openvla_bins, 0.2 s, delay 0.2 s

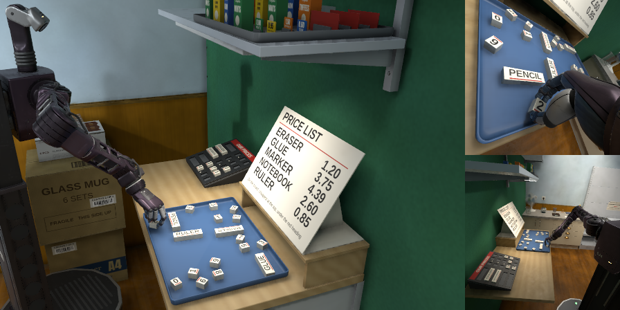R -250 213 1316, -1 91 41, 92 17 -36, 21, tips 13 22 104, 21 55 106, 6 57 105, -8 34 52, -17 33 47. Base. Camera 758, 1 -92 -40

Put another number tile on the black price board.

141 100 152 130 115 118 21 128 128 128 128 128 128 128 128 128 128 128 127 128 128 126 128 128 128
